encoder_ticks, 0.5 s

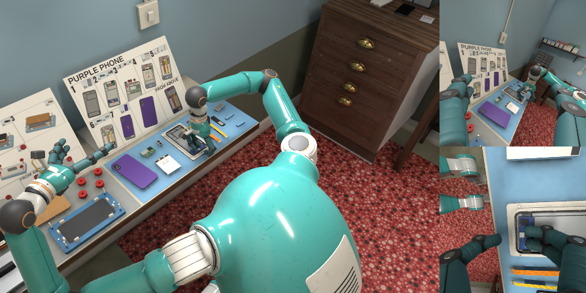R joints 118 64 -62 119 106 -100 84, 422 -119 14, -10 -2 -100, 100 0 -10, 33, tips 0 -25 130, 12 24 132, -12 26 132. L joints 59 63 44 115 119 -79 96, 447 269 290, 42 -91 -7, -85 -42 31, 126, tips 0 75 145, 12 -74 147, -12 -74 147. Torso joints 263. Base. Camera -226 504 967, 47 -52 -72, -71 -70 4
3395,2776,1341,3403,3257,910,3005,33,0,-25,130,12,24,132,-12,26,132,2716,2763,2552,3359,3403,1149,3145,126,0,75,145,12,-74,147,-12,-74,147,263,0,0,2048

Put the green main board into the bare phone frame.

3435,2687,1330,3286,3231,884,2972,34,0,-25,130,12,25,131,-12,25,131,2716,2763,2552,3359,3403,1149,3144,126,0,75,145,12,-74,147,-12,-74,147,263,0,0,2048
